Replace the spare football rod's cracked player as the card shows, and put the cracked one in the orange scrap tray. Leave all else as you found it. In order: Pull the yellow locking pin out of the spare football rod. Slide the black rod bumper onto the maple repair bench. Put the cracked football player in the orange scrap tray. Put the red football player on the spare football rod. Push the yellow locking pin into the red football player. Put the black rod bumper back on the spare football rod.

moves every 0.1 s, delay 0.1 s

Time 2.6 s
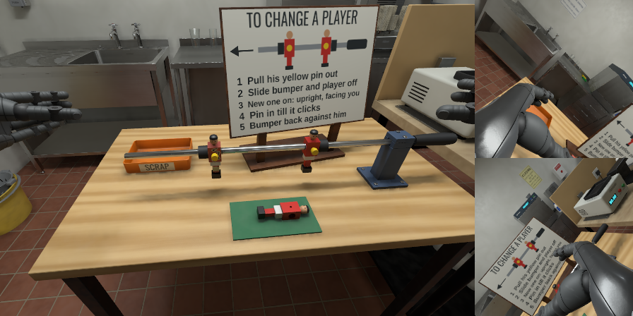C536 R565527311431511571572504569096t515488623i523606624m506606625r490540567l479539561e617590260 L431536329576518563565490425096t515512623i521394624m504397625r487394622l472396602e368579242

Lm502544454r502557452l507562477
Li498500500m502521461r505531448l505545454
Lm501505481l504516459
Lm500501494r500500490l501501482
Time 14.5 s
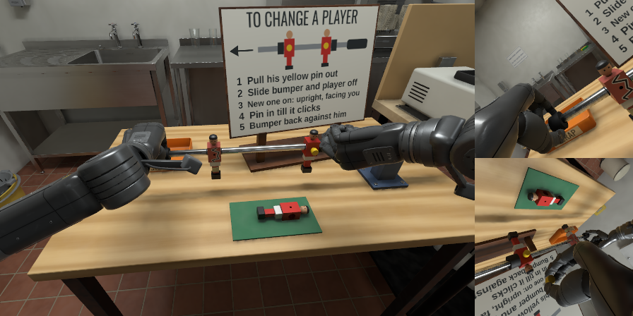C536 R548558345489508599419557486005t515535624i524557626m505555625r490543556l478542551e616584263 L452577355494582557509558419013t515473624i515434626m506456564r490459557l478459552e388576276

L445498493e464488457
L451500493499500500500r500498499l500499499
L462502493498500500500
L476509491495500499500
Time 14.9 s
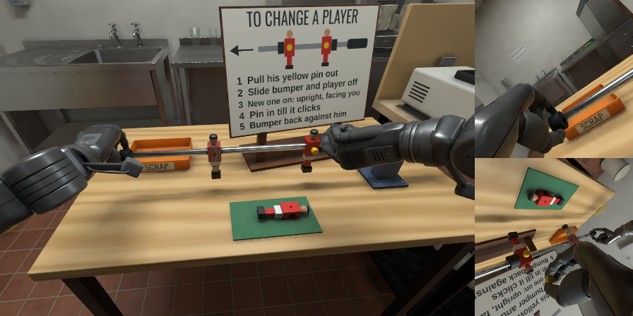C536 R548558345489508599419557486005t515535624i524557626m505555625r490543556l478542551e617584263 L430576352494582557509557419013t515472624i516433626m506455563r490458556l478459551e374572259

L489518488490500499500
L498531483485500499500
L502540479480500498500
L502542478479500498500
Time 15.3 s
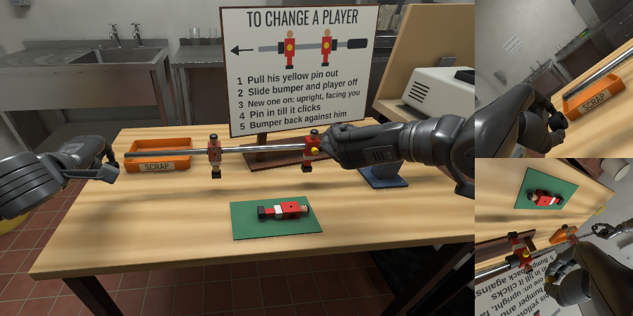C536 R548557345489508599419557486005t515535624i524557626m505555625r490543556l478542551e617584263 L424584348495588546509547412013t515473624i516434625m506455563r490457556l478458551e370570253

L502538480481500498500
Rt502521493 L502530485486500499500
L501521492
L501512497
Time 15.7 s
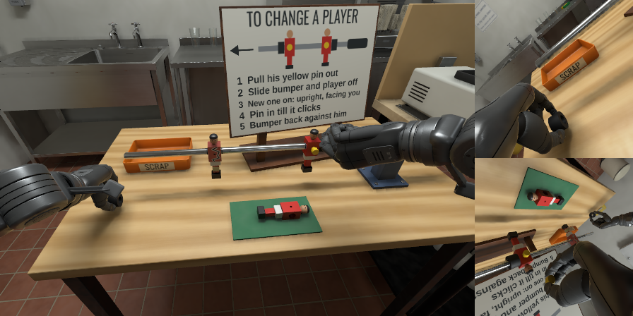C536 R548557345489508599419557486006t515535624i524557626m505555625r490543556l478542551e617584263 L425600339498597523510523403013t515473624i516434625m506455563r490457556l478458551e370572252

hold
hold
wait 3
L501498500
Lt503484495
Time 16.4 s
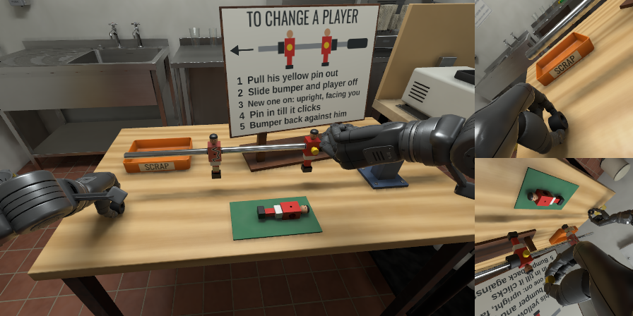C536 R548557345489508599419557486006t515535625i523557626m505555625r490543556l478542551e617584263 L425603338498598521510521403013t515473624i516434625m506455563r490457556l478458551e370573252

hold
hold
L500499500499500500500t501492498i501509498
L500499500498500500500t499500500i500499500
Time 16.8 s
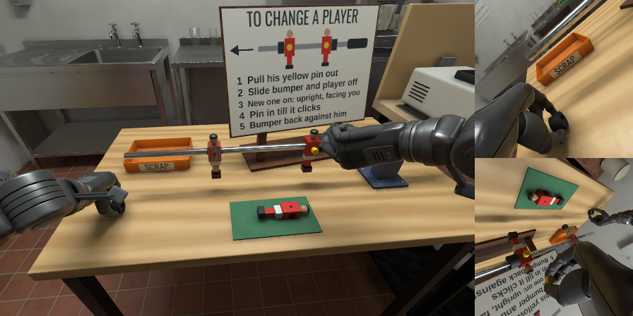C536 R548557345489508599419557486006t515535625i523557626m505555625r490543556l478542551e617584263 L425603339498598521510521403013t516473624i516434625m506455563r490457556l478458551e370573252

Lt499501500
Lt499501500i500498500
Lt499502500i500498500
L501497498t500502500i500498500
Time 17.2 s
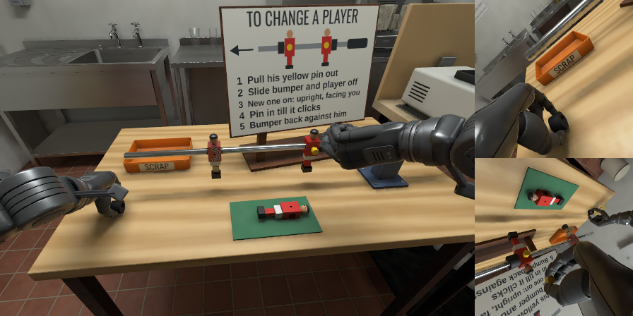C536 R548557345489508599419557486006t515535625i523557626m505555625r490543556l478542551e617584263 L425603339498598519510519402016t515475624i516432626m506455563r490457556l478458551e370573253

L501488496t500508500i500492500m500501504r500502504l500502503e499493500
L501478494501501500500m500501507r500501503l500501503
L505470490505506503500t500506500m500501507r500502507l500501503
L510469486508512506500m500500506r500501504l501502504
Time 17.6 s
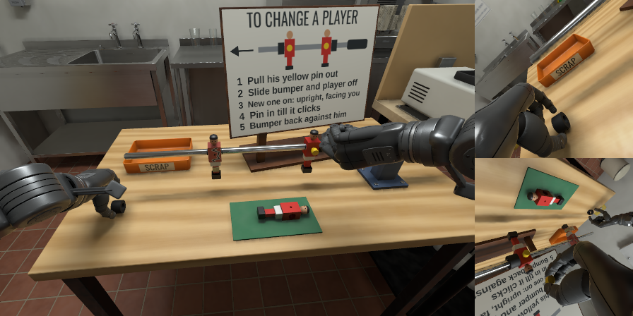C536 R548558346489508599419557486006t515535625i523557626m505555625r490543556l478542551e617585263 L426600338498598520510520402026t515481624i516425626m506456567r490458558l478459553e370571253

L512475487508515507500i499499500m500500504r500500504
L512485490507515506500m500500503r500500502l501501503
L516491493508516508500r500500502
L523492494510519511500r500500502l500500502
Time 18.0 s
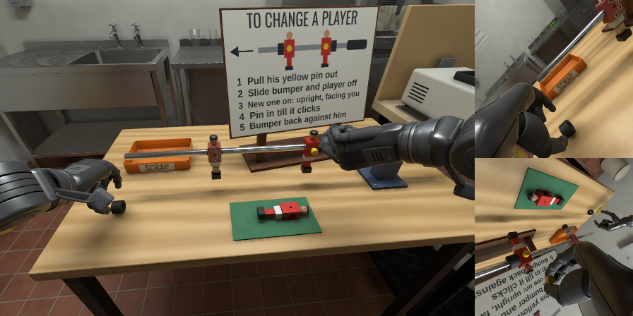C536 R548558346489508599419557486006t515535625i523557626m505555625r490543556l478542551e617585263 L430590334494595530490530405029t515484624i515423626m506457573r490459564l479461557e368568249

L535492496513524516500r500500502
L544492499515527520500r500501501
L548494501514527521500
L544495502513524520500e516506527
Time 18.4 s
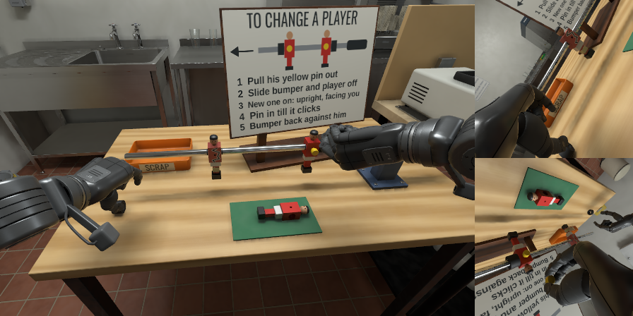C536 R548558346489508599419557486006t515535625i523557626m505555625r490543556l478542551e617585263 L442587334487587548455538419029t515484624i515423626m506457574r490459566l478461559e370570252

L535496502510518515500e513503522
L529496502509515512500e513502519
L530497503509515513500e514503520
L536498505511517516500e518503524
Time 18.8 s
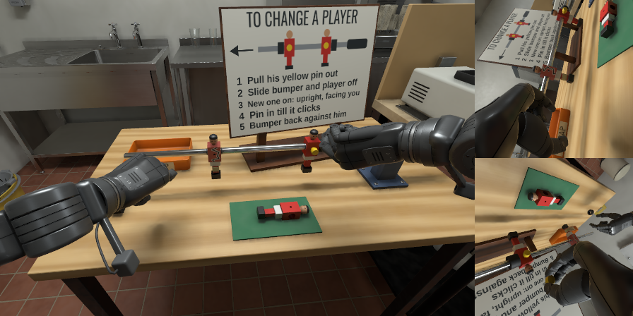C536 R548558345489508599419557486006t515535625i523557626m505555625r490543556l478542551e616584263 L457585336484575564427535441029t515484624i515423626m506457574r490460566l478461559e375572262

Rt501521491i497484493m500493496 L544497508515521521500
L547497511518522524500
L544497515521520524500
L536498518523516521500
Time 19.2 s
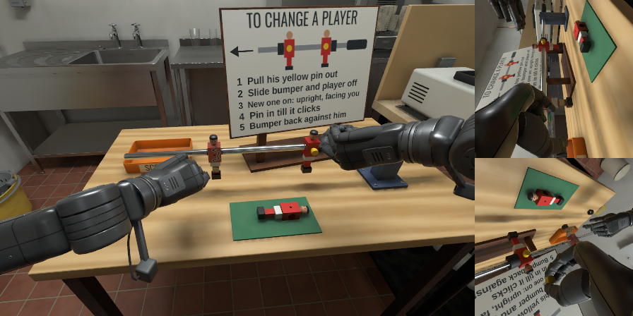C536 R548558346489508599419557487005t514535624i524556626m506555625r490543556l478542551e616585263 L473584340485556581407520469029t515484624i515423626m506457574r490460566l478461559e384573273

L524499517520511516500
L514500513516507511500
Rt504521493 L507500507509503506500
L502500502
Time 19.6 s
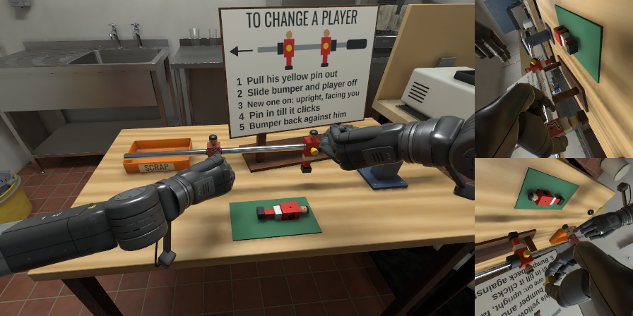C536 R548558345489508599419557486005t513535624i524556626m506555625r490543556l478542551e616585263 L485583347489529595401502488029t515484624i515423626m506457574r490460566l478461559e391575279

L500498500501500500500
hold
hold
L498502509500501500500t500495500i500506500
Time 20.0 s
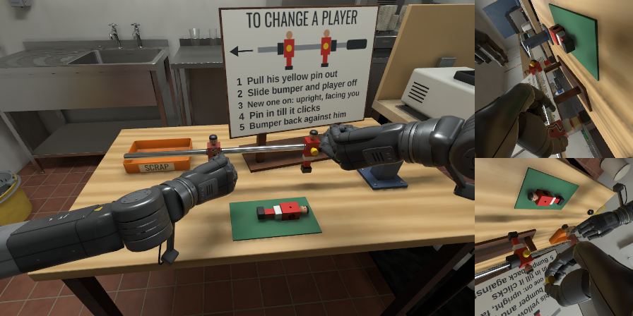C536 R548558345489508599419557486006t514535624i524556626m506555625r490543556l478542551e616585263 L485583348490525596401500489029t515484624i515423626m506457574r490460566l478461559e392575280

L497504519
L497506523t500495500i500506500
L498504520t500496500i500506500
L498502512t500496500i500506500
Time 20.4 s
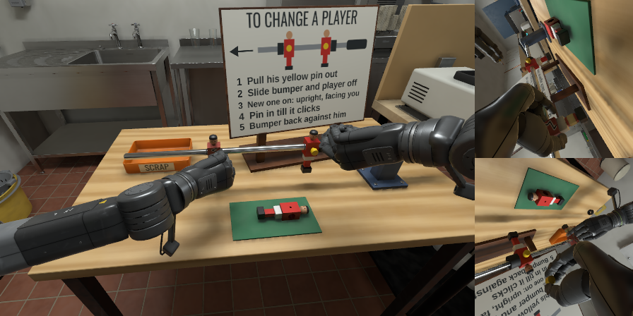C536 R548558345489508599419557486006t514535624i524556626m506555625r490543556l478542551e616585263 L485584354490526596400500490022t515479624i515428626m506457574r490460566l478461559e392576280

Rt504522492m500493497 Lt500496500i500507500
Lt500496500i501507500
Lt500496500i501507500
Lt500499500i500503499
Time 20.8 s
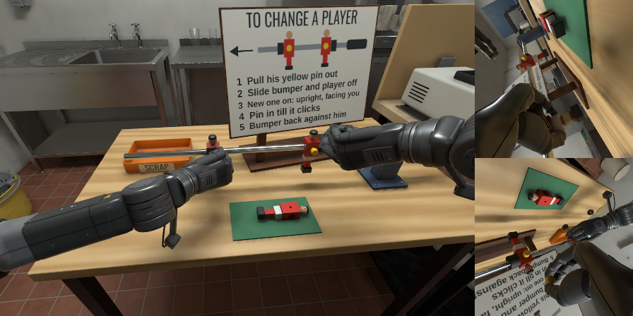C536 R548558345489508599419557486006t514535624i524556626m506555625r490543556l478542551e616585263 L484585358490525596400500490014t515475624i515436626m506457574r490460566l478461559e393576281

Lt500493498i501508497m500500499r500500499
Lt501486496i502514495m500500497r500500497l501499498
Lt502482495i503517494
Lm500500497r500500497l501499497
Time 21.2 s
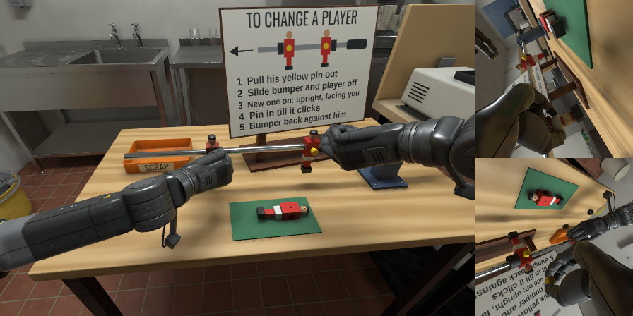C536 R548558345489508599419557486006t514535624i524556626m506555625r490543556l478542551e616585263 L484585358490525596400500490012t515474624i515438625m506457573r490460565l479461558e393576281

Lm500500497r500500497
Rt505522492 Lm500500497r500500497l500500498
Lm500500497r500500497l500500498
hold
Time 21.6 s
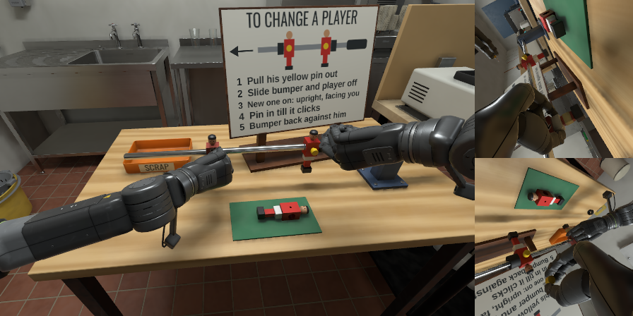C536 R548558345489508599419557486006t514535624i524556626m506555625r490543556l478542551e616585263 L484585358490525596400500490011t516474624i516438625m507456569r490460561l479460555e393576281

L499500499m500500497r500499497l500499498
hold
Lm500500497l500499498
Lr500499499l500499498
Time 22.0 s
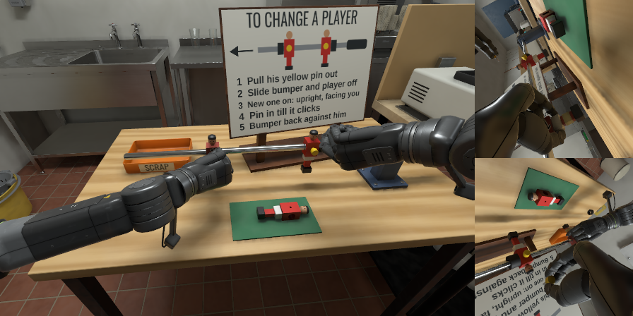C536 R548558345489508599419557486006t514535625i524556626m506555625r490543556l478542551e616585263 L484585358491525596400500490011t515474624i516438625m507456566r490459558l479459553e393576280

hold
Lm500499499r499499499
L494500498
L485500497e488494492
L471500496
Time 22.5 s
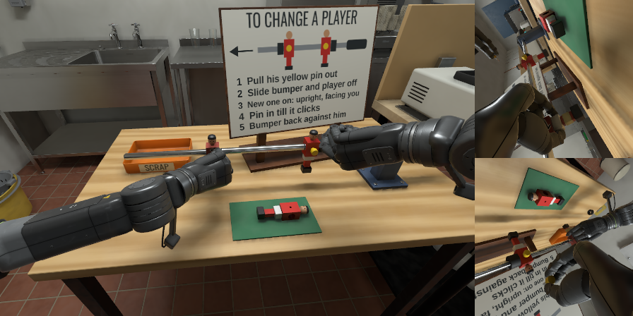C536 R548558345489508599419557486006t514535625i524556626m506555625r490543556l478542551e616585263 L484585358491525596400500490012t515473624i516438625m507455563r490458556l478458551e392576280

L458500496
L448500495
L442500494
L440500493
